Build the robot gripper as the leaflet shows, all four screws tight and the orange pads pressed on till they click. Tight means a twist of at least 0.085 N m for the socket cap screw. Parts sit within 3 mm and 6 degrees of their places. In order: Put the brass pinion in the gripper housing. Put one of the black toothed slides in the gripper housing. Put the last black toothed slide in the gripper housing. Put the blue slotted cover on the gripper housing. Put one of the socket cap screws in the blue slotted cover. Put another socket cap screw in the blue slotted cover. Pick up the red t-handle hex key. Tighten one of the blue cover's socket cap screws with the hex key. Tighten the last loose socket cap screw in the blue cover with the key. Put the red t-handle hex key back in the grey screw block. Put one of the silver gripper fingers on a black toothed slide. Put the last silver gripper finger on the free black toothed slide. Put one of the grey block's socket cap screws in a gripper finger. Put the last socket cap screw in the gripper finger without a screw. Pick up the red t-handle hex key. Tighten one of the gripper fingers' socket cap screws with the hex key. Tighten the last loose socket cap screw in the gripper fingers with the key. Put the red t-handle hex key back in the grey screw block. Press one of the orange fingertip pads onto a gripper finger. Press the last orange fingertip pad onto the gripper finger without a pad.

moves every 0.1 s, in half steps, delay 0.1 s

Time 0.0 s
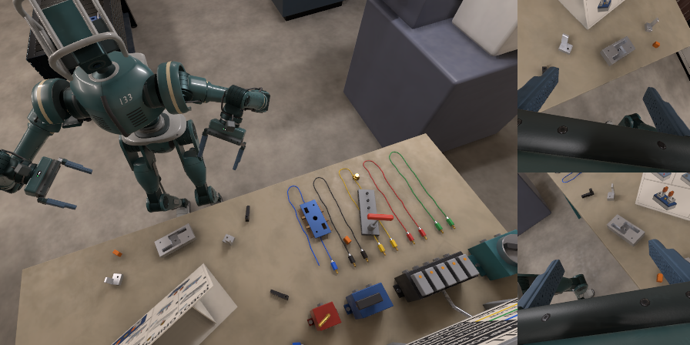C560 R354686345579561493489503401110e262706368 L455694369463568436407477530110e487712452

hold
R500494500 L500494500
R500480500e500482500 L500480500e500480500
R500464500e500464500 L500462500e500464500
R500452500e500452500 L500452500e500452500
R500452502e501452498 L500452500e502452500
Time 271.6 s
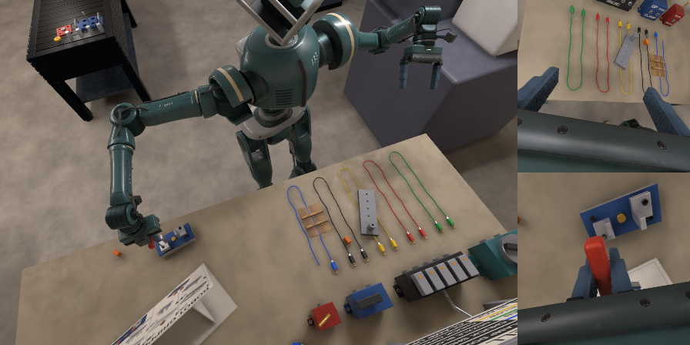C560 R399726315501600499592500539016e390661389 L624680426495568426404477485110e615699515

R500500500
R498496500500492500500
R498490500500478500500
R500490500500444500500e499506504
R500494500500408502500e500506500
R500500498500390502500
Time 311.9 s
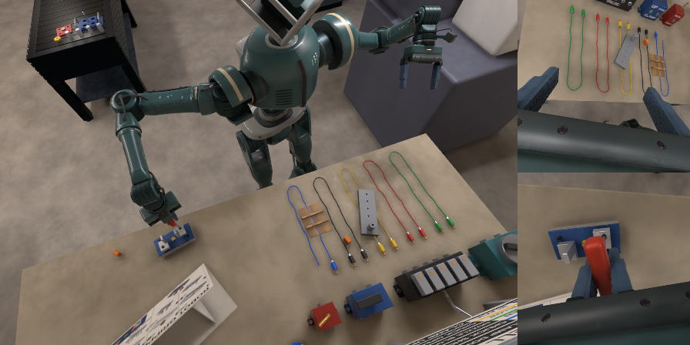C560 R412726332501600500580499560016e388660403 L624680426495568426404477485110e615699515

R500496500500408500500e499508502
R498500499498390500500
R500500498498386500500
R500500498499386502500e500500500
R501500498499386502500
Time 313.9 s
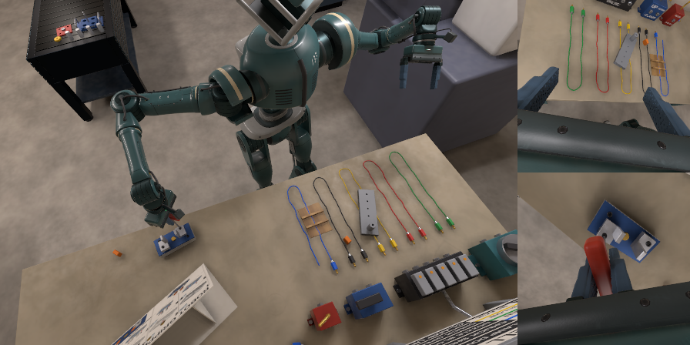C560 R413725332501600499477500403016e388661403 L624680426495568426404477485110e615699515

R500500502500386500500
R498500500500386502500e499502502
R498500500498386500500
R500500500498386500500e500500502
R498500500500394500500
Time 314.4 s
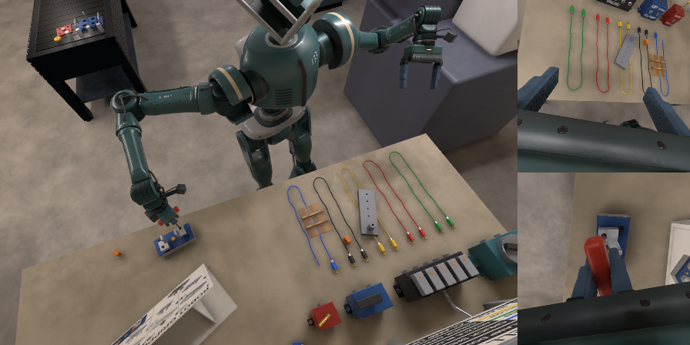C560 R413725332501600500578499437016e388661403 L624680426495568426404477485110e615699515

R500504500500430502500
R500508500
R500508500
R500506500500508500500
R500502500500546500500e499508502
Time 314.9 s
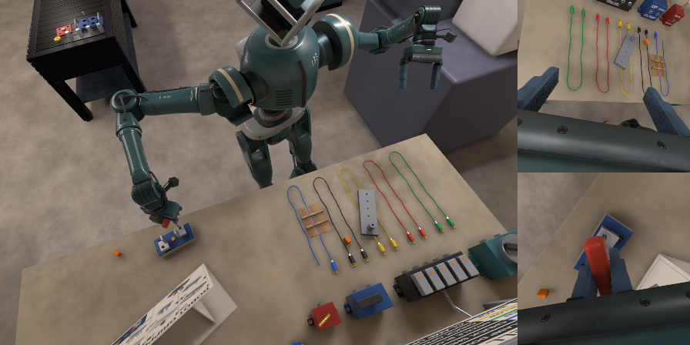C560 R413726332500600500596500473016e388660403 L624680426495568426404477485110e616699515

R500502500500588498500
R502502500500610498500
R502502500502614500500e500502498
R502502500502614500500
R500502498501616498500e501504496
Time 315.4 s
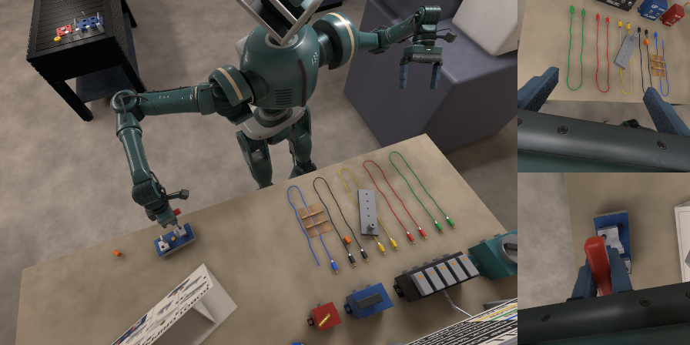C560 R413726332500600500546500411016e388661403 L624680426495568426404477485110e615699515

R500502498500616498500
R500502500500616500500e501502496
R500502498502616500500
R500502498501616498500e500506498
R500502498500614500500
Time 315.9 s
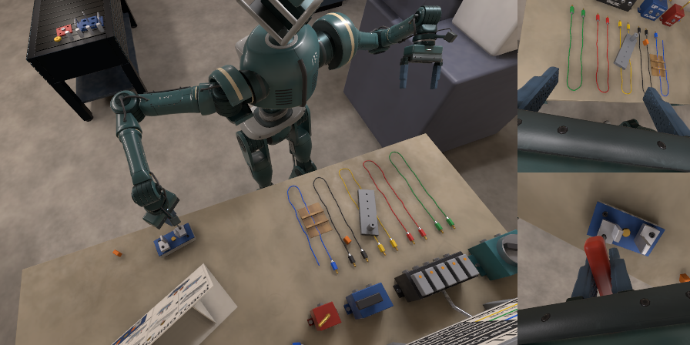C560 R413726332501600500455500411016e388661402 L624680426495568426404477485110e615699515

R500502500500616500500
R500502500500616500500e500500500
R498502499501616498500
R498502499501616498500e499504502
R498502500500616498500
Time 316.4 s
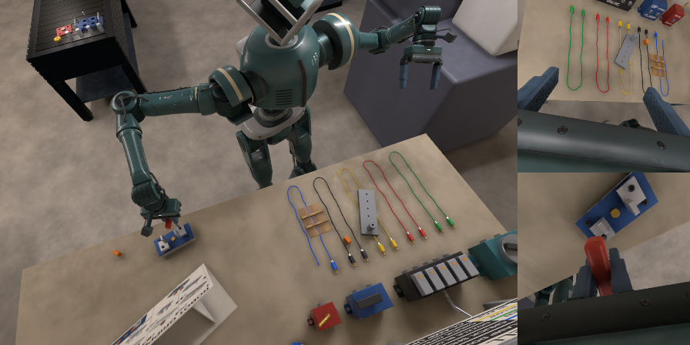C560 R412726331501600500400501503016e388661402 L624680426495568426404477485110e615699515

R500502500500616500500e499502504
R498502500502614500500
R500502500502616500500e499502502
R500502500500616500500
R498502500500616500500e499502504
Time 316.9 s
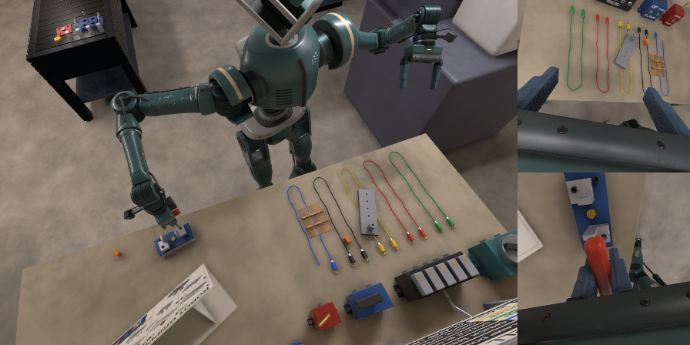C560 R412726332500600500453500588016e388661402 L624680426495568426404477485110e615699515

R498502500501614498500
R498502500501614498500e499502504
R500504502500616500500
R500504502500616500500e499502504
R500504502500608500500
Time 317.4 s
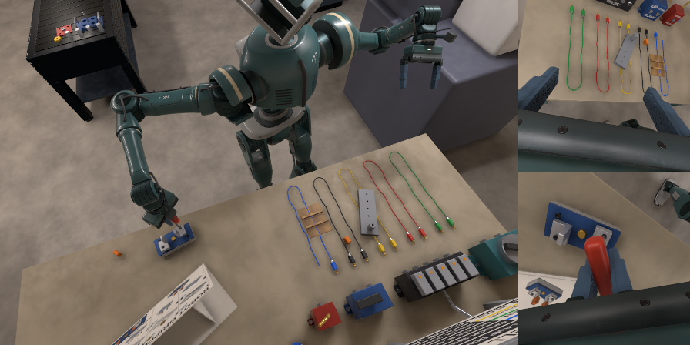C560 R412726332501600500542500591016e388661403 L624680426495568426404477485110e615699515

R500502500501570498500
hold
R500502500500504500500
hold
R500502500500500500500
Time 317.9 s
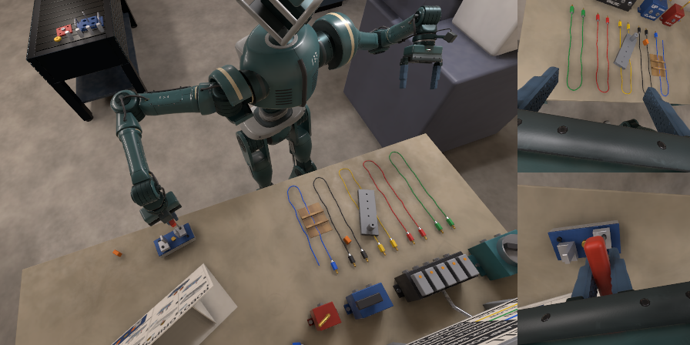C560 R412726332501600499582500558016e388661403 L624680426495568426404477485110e615699515

hold
R500496500500492500500
R500492500500478500500
R498492499500442500500e500504500
R498496499500408500500e500504500
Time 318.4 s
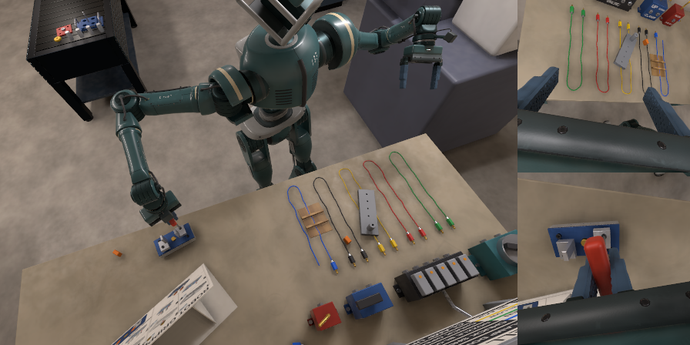C560 R412726332501600500575500566016e388661403 L624680426495568426404477485110e615699515

R500498498500390500500
R501498498498386500500e501502496
R500500498499386502500
R500500500499386502500e500502500
R502500500500386500500
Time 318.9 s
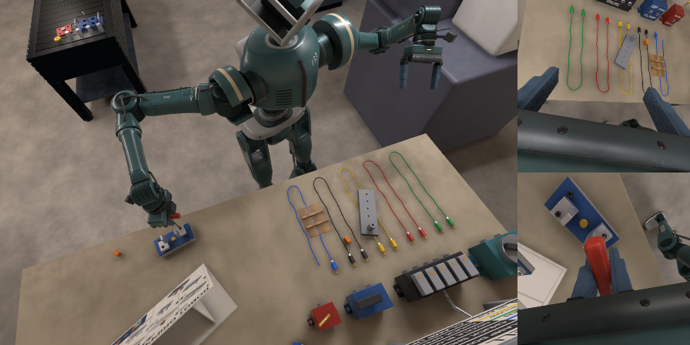C560 R412725332500600500486500599016e388661403 L624680426495568426404477485110e615699515

R502500500500386500500e500506498
R501500498500386500500
R501500498498386500500
R500500500498386500500e501500498
R502498501498386500500
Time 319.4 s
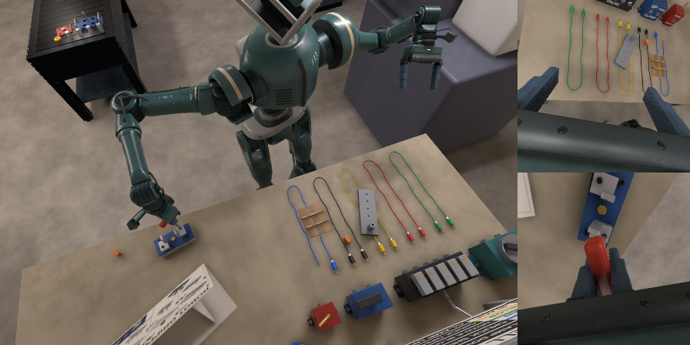C560 R412725331501600500408501540016e388661402 L624680426495568426404477485110e615699515

R502498501500386500500e500502500
R500500502500386500500
R500502500500386500500e499504502
R500500500498386500500
R502500501498386500500e500504500
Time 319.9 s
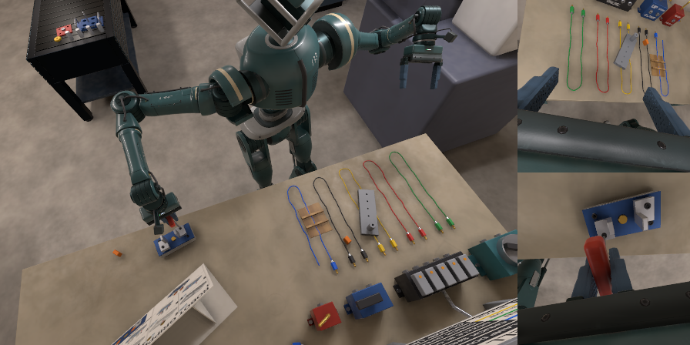C560 R413725332501600500419501442016e388661403 L624680426495568426404477485110e615699515

R500500502499386502500
R500500502500386502500e500498500
R499500502500386500500
R500498502500386500500e500506500
R498498500500386500500
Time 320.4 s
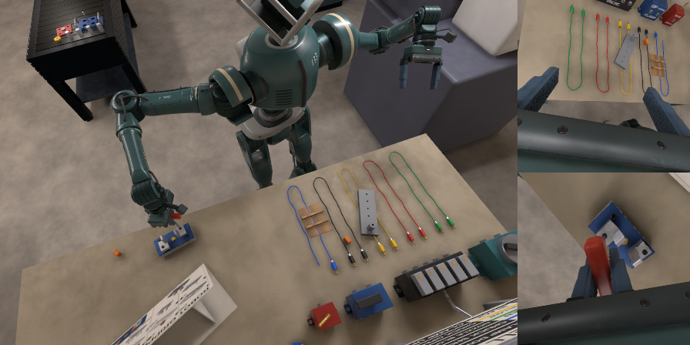C560 R413725332501600500507500400016e388661403 L624680426495568426404477485110e615699515

R500500500500386500500
R500502500498386500500e499500504
R500500500498386500500
R499500502500392500500e500504500
R498504500500432502500
